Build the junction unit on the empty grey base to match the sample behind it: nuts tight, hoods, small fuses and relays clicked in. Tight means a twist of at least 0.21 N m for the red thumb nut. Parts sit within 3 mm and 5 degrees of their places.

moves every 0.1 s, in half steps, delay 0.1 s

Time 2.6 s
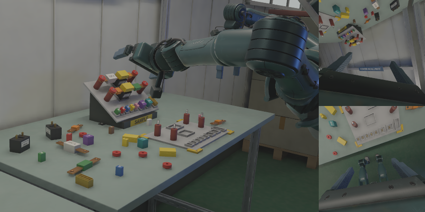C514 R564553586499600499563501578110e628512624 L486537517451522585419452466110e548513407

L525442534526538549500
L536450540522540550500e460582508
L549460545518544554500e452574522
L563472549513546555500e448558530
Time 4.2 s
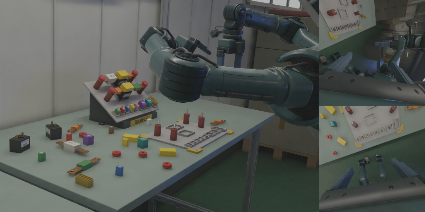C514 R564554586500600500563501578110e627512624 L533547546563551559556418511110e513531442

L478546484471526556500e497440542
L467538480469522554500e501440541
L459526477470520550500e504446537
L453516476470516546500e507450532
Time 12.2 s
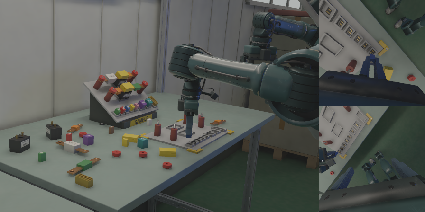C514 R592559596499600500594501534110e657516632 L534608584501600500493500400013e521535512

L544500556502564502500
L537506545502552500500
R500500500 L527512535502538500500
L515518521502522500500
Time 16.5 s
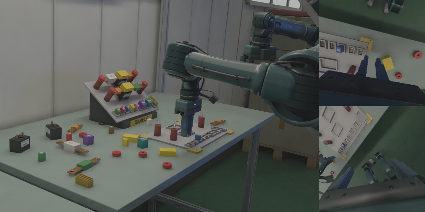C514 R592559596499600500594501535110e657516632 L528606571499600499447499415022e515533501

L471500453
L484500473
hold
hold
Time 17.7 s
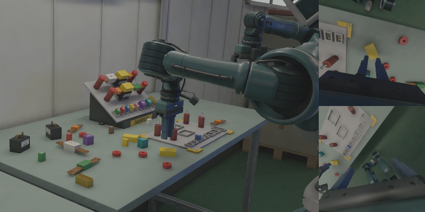C514 R580559598499600500595501531110e644516632 L508606565499600499444499417022e493532496

B548534481
B549535480
B549534480
B546531481
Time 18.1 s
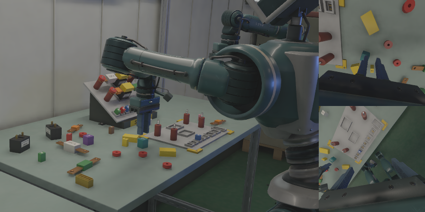C514 R563559602499600500596501526110e631516633 L489606572499600499440499420022e473532503

B542529483
B536525486
B530521488
B522515491
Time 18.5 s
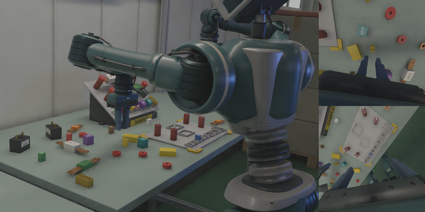C514 R545559608499600500598501521110e615516635 L470606582499600499436499424022e451532513

B513509495
hold
hold
hold
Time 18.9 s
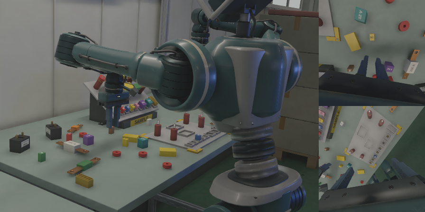C514 R539559610499600500598501520110e609516635 L464606585499600499434499425022e443532517

hold
hold
R507500507500504500500 L496500499500492500536
R519500517500510500500 L490498500502482500500
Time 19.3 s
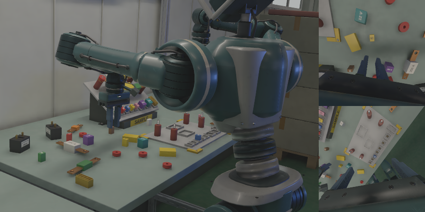C514 R540559610499600500598501520110e609516635 L464606585499600499434499425022e444532517

R535500532500520500500 L478498500504468503500
R549500547500528500500 L469498501504454503500
R563500559500536500500 L463496502504442503500
R568500566500540500500 L459496503506436501500
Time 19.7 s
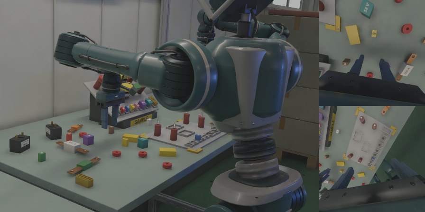C514 R548559618499600500600501503110e622521634 L459606585498600501458500409054e442532515

R567500562500538500500 L457496503508434501500
R556500554500532498500 L457498501508434501500
R540500539500522498500 L457496501508434501500e496494487
R524500524502514498500 L455496501508434499500e497492491
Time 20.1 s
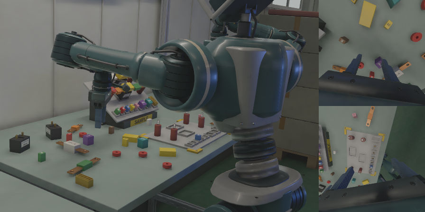C514 R562559630499600500597501477110e634527630 L450605585496600505506505400058e441531512

R513500510502508500500 L457496501509434497500
L457496501509432497500
R498500500500500500500 L457496503509434497500
R498500500 L457498503511434498500
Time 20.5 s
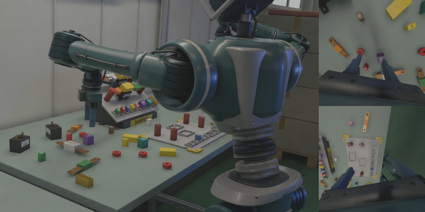C514 R564559632499600500596501472110e635528629 L441604586494599508553510416058e440531509

L457498501511434498500
L457496501511434496500
L457496503511434496500
L457496503511434496500
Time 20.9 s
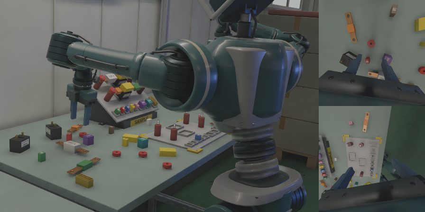C514 R564559632499600500596501472110e635528629 L431603586492599513587514452058e440532507

L457496503511434494500e499498494
L459496501513436494500e499496496
L457496501513436494500e499498496
L457496501513436492500
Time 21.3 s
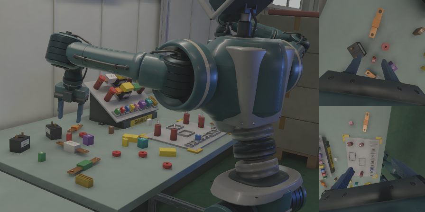C514 R564559632499600500596501472110e635528629 L422603587489598516599512500058e439532506

L457496503513436492500
L461496502513438492500
L467498501511450494500
L476502500509464495500
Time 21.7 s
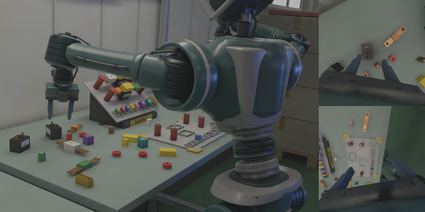C514 R564559632499600500596501472110e635527629 L414602587486597520591504541058e439532506

L486512502505478497500
L494518501502490498500
L498514500
hold
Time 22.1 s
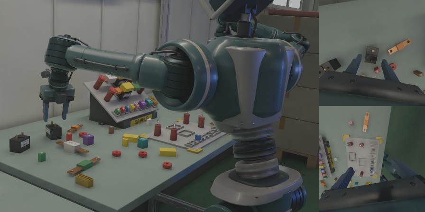C514 R564559632499600500596501472110e635527629 L411604587485597521582500557058e439534506

hold
hold
L500510502500498500500
L497524504
L497540508
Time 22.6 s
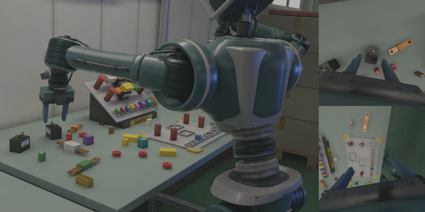C514 R564559632499600500596501472110e635527629 L410606587485596522581500558058e439536507

L494546509500498500500
L494540509
L495530505500498500500
L499516504
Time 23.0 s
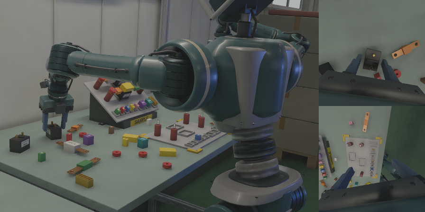C514 R564559632499600500596501472110e635527629 L409614589485597521581500559058e440540510

hold
hold
L498500498500500500460
L498500498500500500460
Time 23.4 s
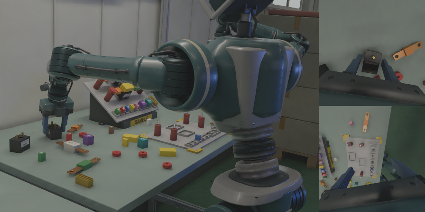C514 R564559632499600500596501472110e635527629 L409616589485597521581500559058e440541510

L500500500500500500460
L500500500500500500460
L500500500500500500460
hold
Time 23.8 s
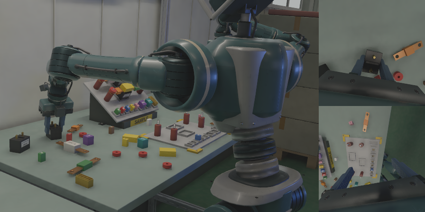C514 R564559632499600500596501472110e635527629 L409616589485597521581500559039e440541510

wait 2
L500486502
L504470503
L517450507500504500500
L535440512498510500500
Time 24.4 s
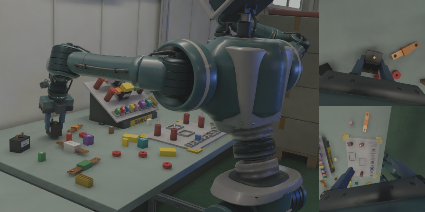C514 R564559632499600500596501472110e635527629 L411610590485597521581500558039e440538510

L562446520498518500500e504462503
Re502496498 L589460527498524500500
L605472529496528499500
L606474532496530499500
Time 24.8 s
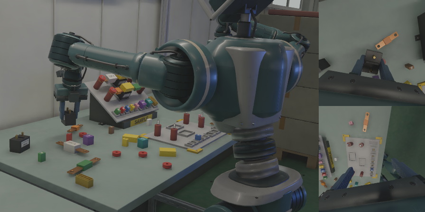C514 R564559632499600500596501472110e636527629 L428601595489597521590501544039e441531511

L606476532498530498500
L606476532498528498500
L608476532498530500500
L607478530498530500500
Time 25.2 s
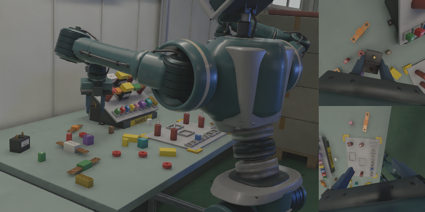C514 R564559632499600500596501472110e636527629 L451596602494597521597501523039e444528518

L607478530498530498500
L606476532500528498500
L606476532500528498500e533484548
L608476532500530498500e537484549
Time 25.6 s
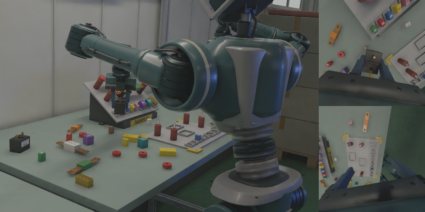C514 R564559632499600500596501472110e636527629 L470593608499598522600500505039e448526525

L608478532500530500500e541488549
L607482530502530500500e543492550
L609490526502530498500
L608502524502530498500
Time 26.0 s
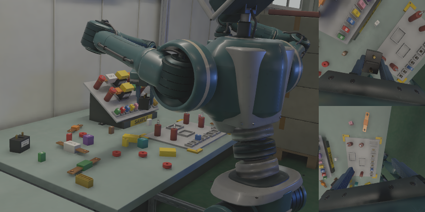C514 R564559632499600500596501472110e635527629 L496589615504598522598500479039e460523538

L608520520502530498500
L605536515502528498500
L600548508504526499500
L592556505504526499500
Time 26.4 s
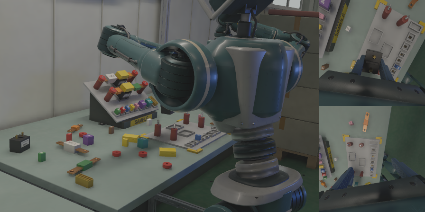C514 R564559632499600500596501472110e635527629 L519596618509597522591500459039e470528548

L581558503504522499500
L566554503502518498500
L538544502
L514532502500504500500
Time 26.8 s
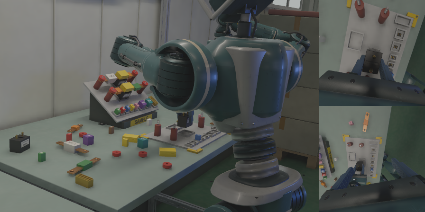C514 R564559632499600500596501472110e635527629 L532607619513597522585500448039e477534553

L504516501
hold
hold
hold
L496498499
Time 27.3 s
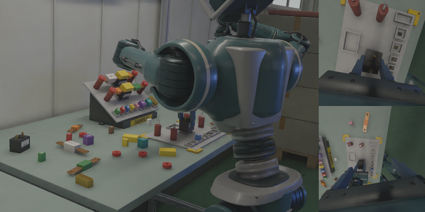C514 R564559632499600500596501472110e636527629 L533610619513597521585500447039e479537554

L494500497
L496502497
L498504498
L500506500
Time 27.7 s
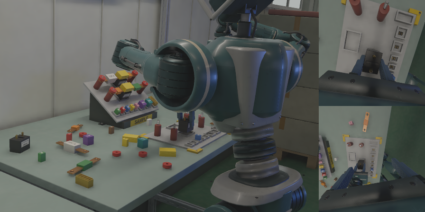C514 R564559632499600500596501472110e636527629 L533610619513597521585500447039e478537554

L500508500
L500510500
L500510500
L500510500
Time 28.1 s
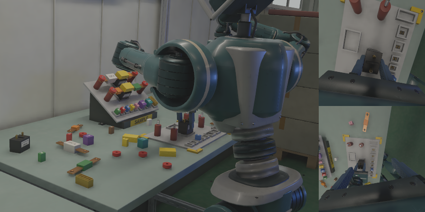C514 R564559632499600500596501472110e636527629 L533613619513597521585500447039e478539554

L500508500502500500500
L500506500
hold
hold
